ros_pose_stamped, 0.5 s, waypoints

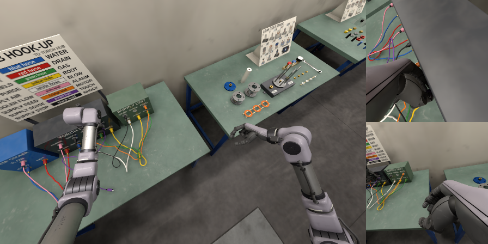R 421 -242 279, -29 63 -72, 95 27 -15, 23, tips 15 28 125, 22 66 125, 5 66 125, -11 40 66, -27 38 59. L 541 494 134, 37 -35 -86, 48 -72 50, 9, tips 14 -35 124, 22 -59 125, 5 -59 125, -12 -43 56, -28 -40 51. Base. Head 0 64. Camera 222 0 874, 44 0 -90, 0 -100 0
right_pose: {position: {x: 0.4210, y: -0.2423, z: 0.2789}, orientation: {x: -0.580, y: -0.722, z: -0.169, w: 0.336}}
right_gripper: {position: 0.0230}
right_thumb: {thumb_x: 0.0150, thumb_y: 0.0277, thumb_z: 0.1246}
right_index: {index_x: 0.0221, index_y: 0.0655, index_z: 0.1252}
right_middle: {middle_x: 0.0050, middle_y: 0.0659, middle_z: 0.1254}
right_ring: {ring_x: -0.0113, ring_y: 0.0398, ring_z: 0.0655}
right_little: {little_x: -0.0271, little_y: 0.0377, little_z: 0.0592}
left_pose: {position: {x: 0.5414, y: 0.4942, z: 0.1337}, orientation: {x: 0.919, y: 0.293, z: 0.130, w: 0.231}}
left_gripper: {position: 0.0089}
left_thumb: {thumb_x: 0.0141, thumb_y: -0.0350, thumb_z: 0.1241}
left_index: {index_x: 0.0215, index_y: -0.0591, index_z: 0.1255}
left_middle: {middle_x: 0.0050, middle_y: -0.0586, middle_z: 0.1253}
left_ring: {ring_x: -0.0118, ring_y: -0.0434, ring_z: 0.0555}
left_little: {little_x: -0.0277, little_y: -0.0400, little_z: 0.0513}
base: {forward: 0.0000, left: 0.0000, turn_left: 0.000}
head: {pan: 0.000, tilt: 1.116}

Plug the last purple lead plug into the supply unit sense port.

right_pose: {position: {x: 0.4214, y: -0.2420, z: 0.2791}, orientation: {x: -0.580, y: -0.722, z: -0.169, w: 0.336}}
right_gripper: {position: 0.0232}
right_thumb: {thumb_x: 0.0151, thumb_y: 0.0278, thumb_z: 0.1246}
right_index: {index_x: 0.0222, index_y: 0.0654, index_z: 0.1252}
right_middle: {middle_x: 0.0050, middle_y: 0.0660, middle_z: 0.1250}
right_ring: {ring_x: -0.0115, ring_y: 0.0397, ring_z: 0.0656}
right_little: {little_x: -0.0274, little_y: 0.0377, little_z: 0.0588}
left_pose: {position: {x: 0.4865, y: 0.4966, z: 0.1694}, orientation: {x: 0.950, y: 0.211, z: 0.101, w: 0.208}}
left_gripper: {position: 0.0223}
left_thumb: {thumb_x: 0.0152, thumb_y: -0.0284, thumb_z: 0.1239}
left_index: {index_x: 0.0226, index_y: -0.0653, index_z: 0.1254}
left_middle: {middle_x: 0.0050, middle_y: -0.0659, middle_z: 0.1254}
left_ring: {ring_x: -0.0118, ring_y: -0.0424, ring_z: 0.0605}
left_little: {little_x: -0.0266, little_y: -0.0376, little_z: 0.0581}
base: {forward: -0.0001, left: 0.0000, turn_left: 0.001}
head: {pan: 0.001, tilt: 1.116}
